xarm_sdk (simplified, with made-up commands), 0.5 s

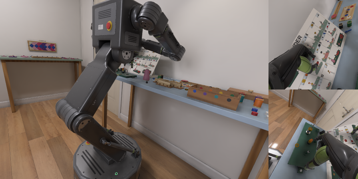R 276 144 895, -8 4 -100, 18 98 2, 72, tips 15 -12 123, 15 105 124, 7 43 74, -10 40 66, -21 39 59. L 484 263 995, 1 0 -100, -77 64 0, 13, tips 15 -27 124, 15 -67 125, 6 -44 74, -10 -41 66, -21 -40 60. Base. Camera -481 -636 1005, 71 64 -28, 69 -72 9
right.set_servo_cartesian([275.5, 144.0, 894.8, 178.6, -5.0, 169.5])
right.set_gripper_position(635)
right.move_thumb(15.1, -12.4, 122.8)
right.move_index(15.2, 105.2, 123.7)
right.move_middle(6.6, 43.3, 73.7)
right.move_ring(-9.7, 39.9, 65.8)
right.move_little(-21.4, 39.0, 59.4)
left.set_servo_cartesian([484.1, 262.9, 994.5, -179.7, 0.3, -129.8])
left.set_gripper_position(113)
left.move_thumb(14.9, -27.5, 123.8)
left.move_index(15.2, -66.8, 125.4)
left.move_middle(6.1, -43.6, 73.8)
left.move_ring(-9.6, -40.6, 66.3)
left.move_little(-20.9, -39.5, 59.8)
base.move(0.0, 0.0, 0.0)

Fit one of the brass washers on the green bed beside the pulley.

right.set_servo_cartesian([247.2, 159.3, 890.0, 179.2, -3.8, 165.5])
right.set_gripper_position(297)
right.move_thumb(15.8, 13.2, 110.2)
right.move_index(16.3, 76.8, 107.5)
right.move_middle(6.6, 43.3, 73.6)
right.move_ring(-9.8, 39.9, 65.7)
right.move_little(-21.1, 39.0, 59.5)
left.set_gripper_position(111)
left.move_index(15.3, -66.7, 125.4)
left.move_middle(6.0, -43.9, 73.9)
left.move_ring(-9.6, -40.7, 65.9)
left.move_little(-21.3, -39.3, 59.2)
base.move(0.0, 0.1, 0.0)
